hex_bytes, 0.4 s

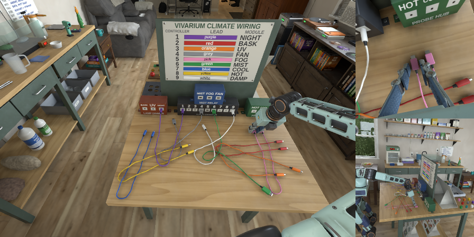R 391 643 579, 0 93 37, 100 1 -2, 28. Base. Camera 668, 0 70 72, 100 0 0

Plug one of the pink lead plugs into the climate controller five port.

7FE7FC805800800800FFF800800800
